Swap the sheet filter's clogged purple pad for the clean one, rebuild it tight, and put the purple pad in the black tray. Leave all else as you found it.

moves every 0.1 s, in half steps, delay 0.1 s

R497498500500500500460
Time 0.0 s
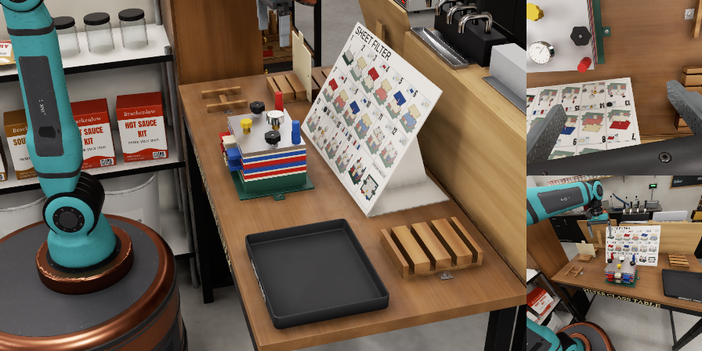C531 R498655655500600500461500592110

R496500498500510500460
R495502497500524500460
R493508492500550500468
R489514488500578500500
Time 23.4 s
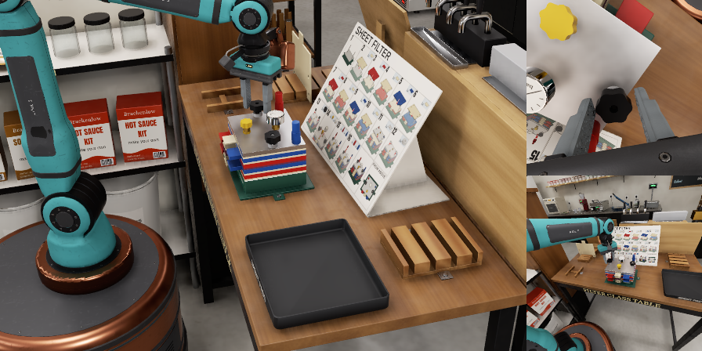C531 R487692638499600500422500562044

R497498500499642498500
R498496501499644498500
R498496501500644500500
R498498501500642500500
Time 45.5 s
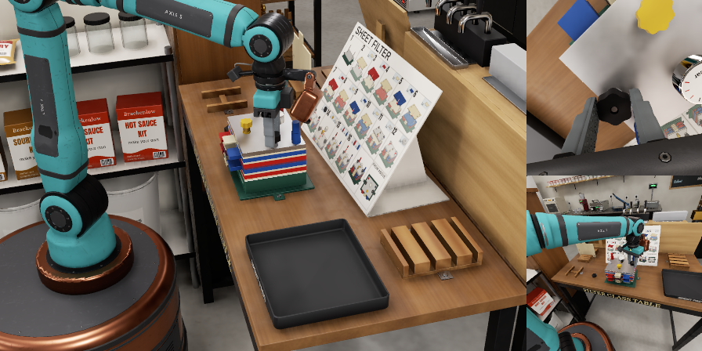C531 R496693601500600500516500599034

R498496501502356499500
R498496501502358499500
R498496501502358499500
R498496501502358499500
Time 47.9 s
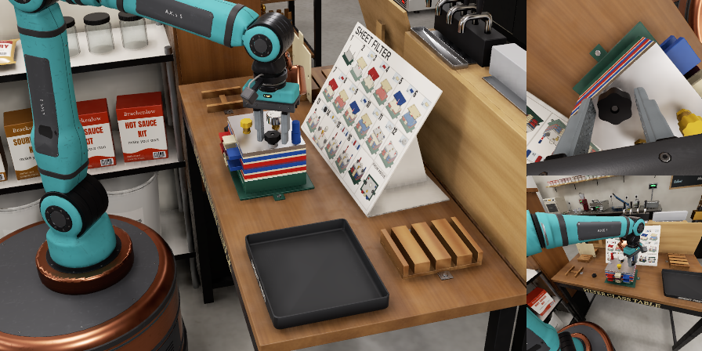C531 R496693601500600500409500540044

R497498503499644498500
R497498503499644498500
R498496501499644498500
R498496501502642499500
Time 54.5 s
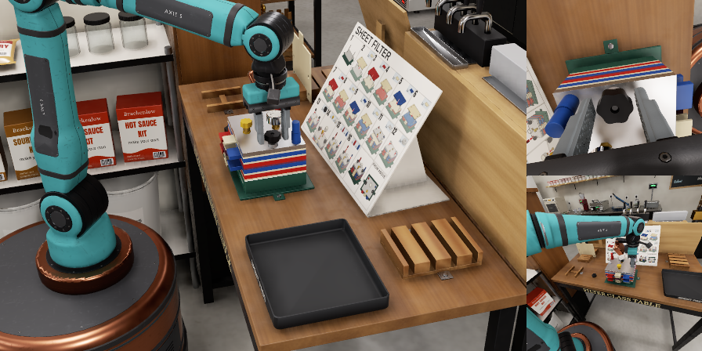C531 R496692601500600500402500481044

R498498501500642500500
R497498503500642500500
R496496501500642500500
R496496501499644498500
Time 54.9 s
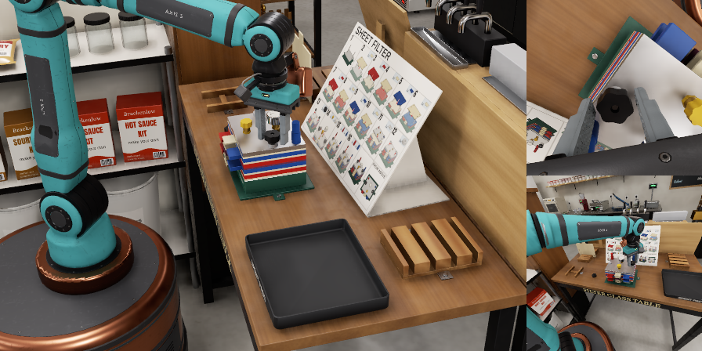C531 R496693601499600500419499558044

R497496500499644498500
R498498501499642498500
R498498501500642500500
R498498501500642500500
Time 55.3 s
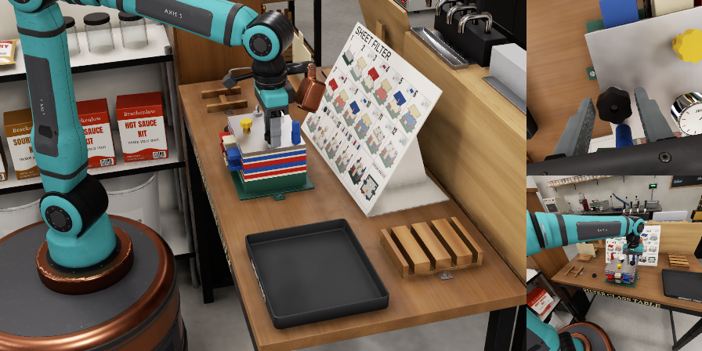C531 R496692601500600500487500599044

R498498501500642500500
R498498501500642500500
R497498503500642500500
R496498501500644500500
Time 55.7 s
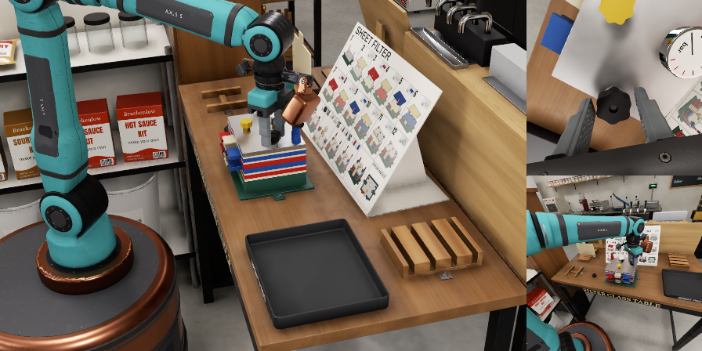C531 R496693601500600500563500578044

R496496501500644500500
R497496500500644500500
R498496501500642500500
R498498501500642500500
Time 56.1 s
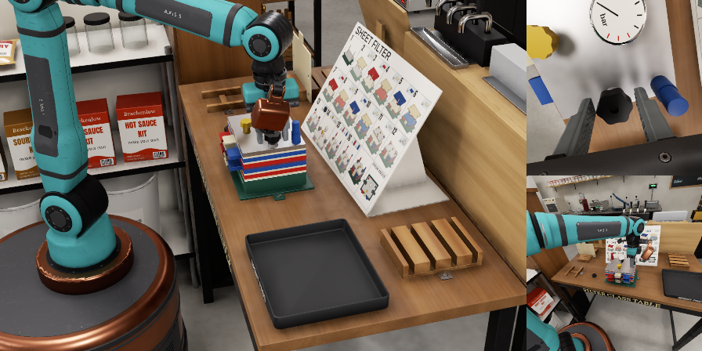C531 R496692601500600500600500507044

R498498501500642500500
R498498501500642500500
R497498500500642500500
R497498500501642502500
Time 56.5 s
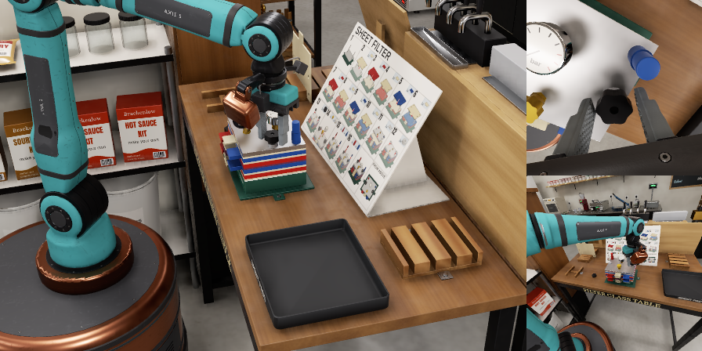C531 R496693601501600500573500432044

R497498500501642502500
R498498501501640502460
R498496501500606500460
R498496501500562500465
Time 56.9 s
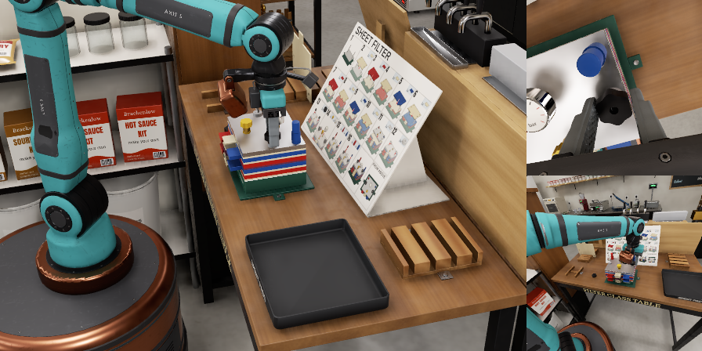C531 R496693601500600500502500400034

R498496501500526500500
hold
hold
hold
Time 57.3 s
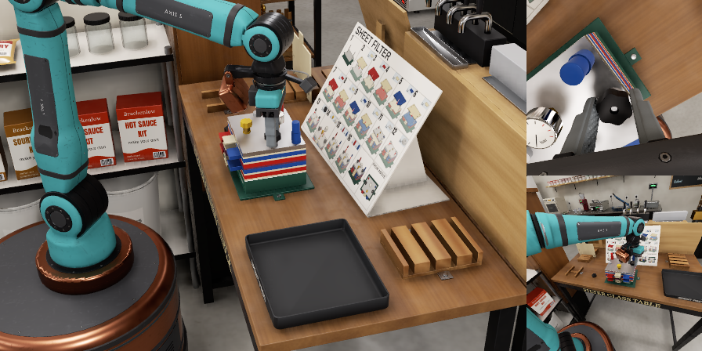C531 R496693601500600500484500401034

R498496501500454500500
R498496501500410500500
R498496501500374500500
R498496501499362498500
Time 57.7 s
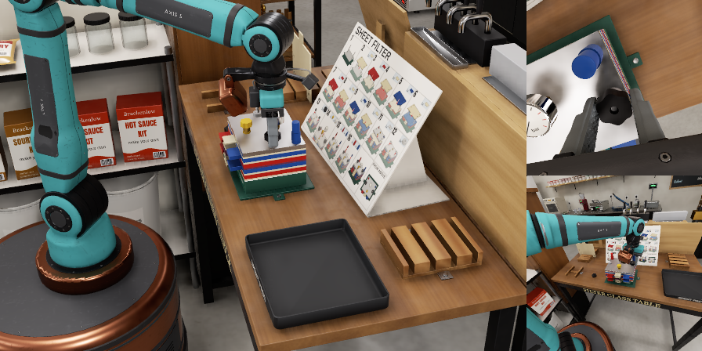C531 R496693601500600500512500401034

R498496501499356498500
R498496501499356498500
R498496501499356498500
R498496501499356498500
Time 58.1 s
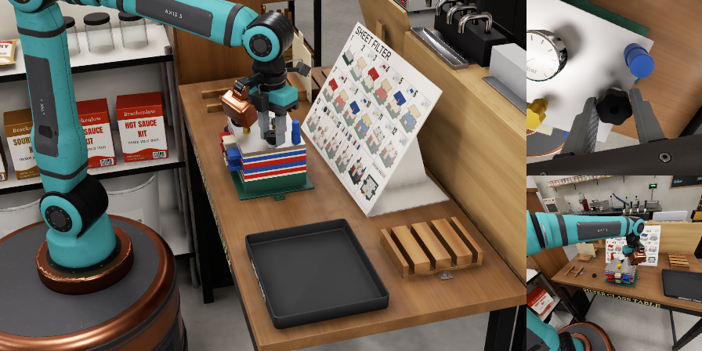C531 R496693601500600500580500440034

R498496501499356498500
R498496501499356498500
R498496501499356498500
R498496501499356498500
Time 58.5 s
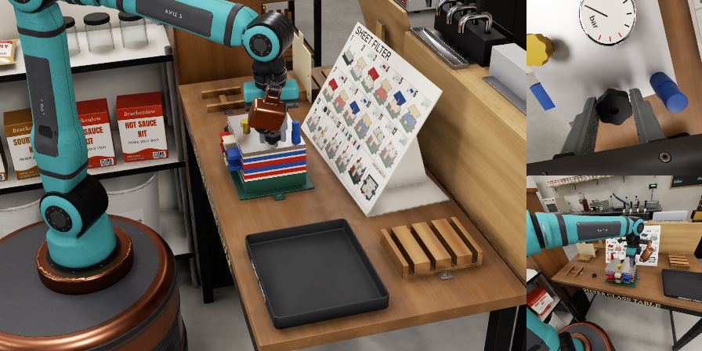C531 R496693601500600500598500518034

R498496501500356500500
R498496501500356500500
R498496501502356499500
R498496501502358499500
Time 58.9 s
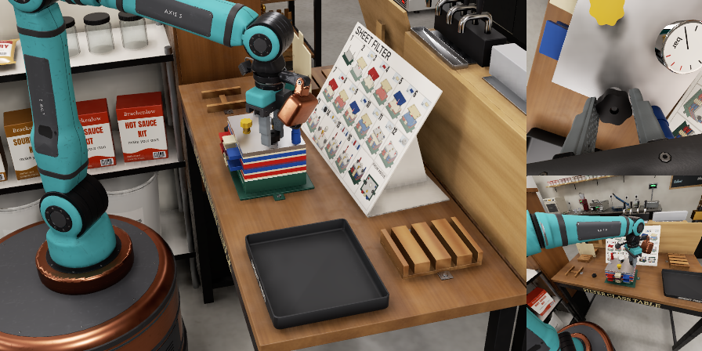C531 R496693601500600500554500584034

R498496501502358499500
R498496501500356500500
R498496501500356500500
R498496501502356499500
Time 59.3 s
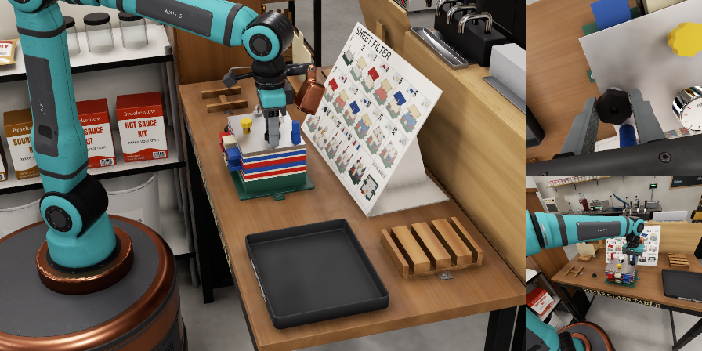C531 R496692601500600500476500597034

R498496501502356499500
R498494501500356500500
R498494501500356500500
R498494501500358500500
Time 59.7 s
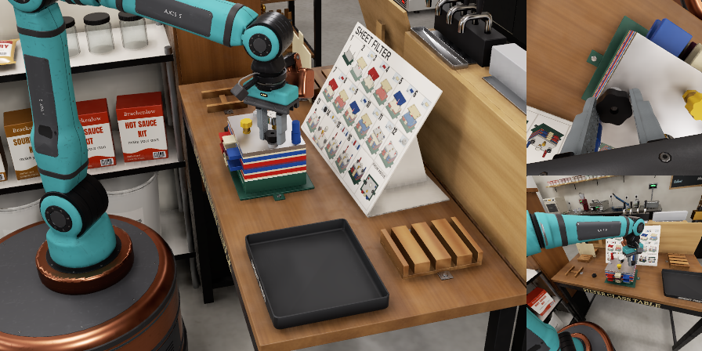C531 R496692601500600500413500549034

R498494501500358500500
R498494501500358500500
R498494501500356500500
R498494501500356500500
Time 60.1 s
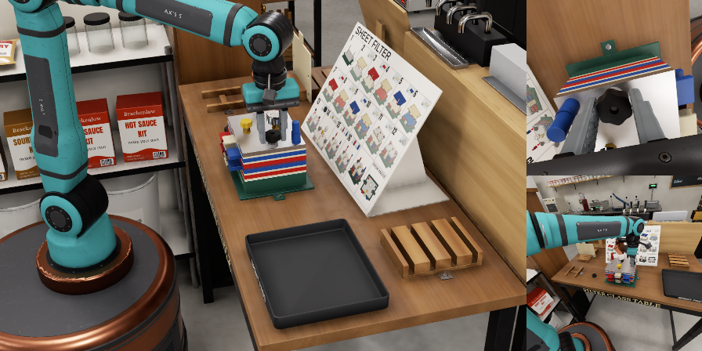C531 R496692601500600500405500470034

R498494501500378500510
R498494501500420500500
hold
hold
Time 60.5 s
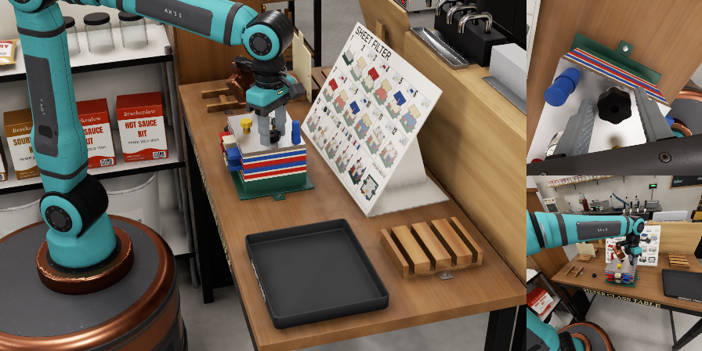C531 R496692601500600500441500419044

R497498503500518500500
R497498503500562500500
R496498501500604500500
R497498500500630500500
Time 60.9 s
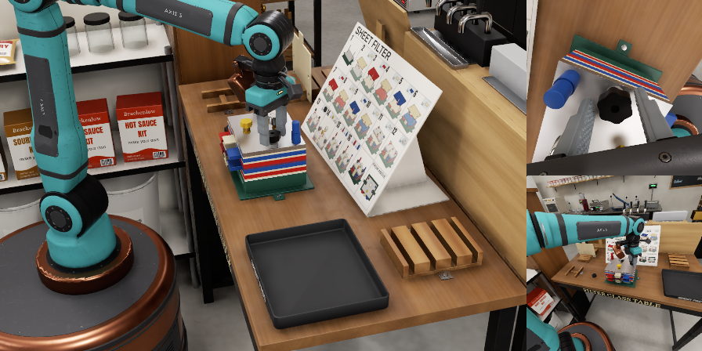C531 R496692601500600500429500430044

R497498500500640500500
R498498501500642500500
R498498501500642500500
R498498501500642500500
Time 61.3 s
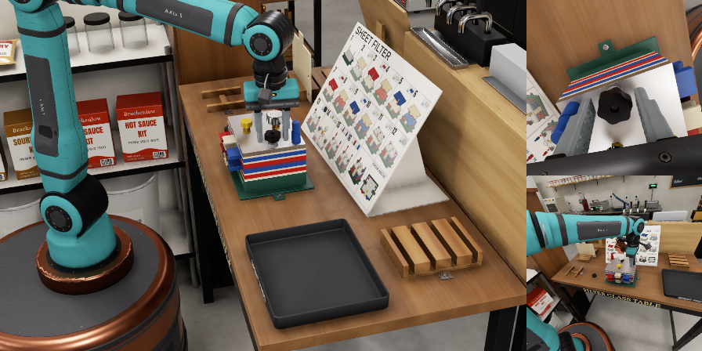C531 R496692601500600500400500501044

R497498500499642498500
R497498500499644498500
R496496501499644498500
R497496503502642499500
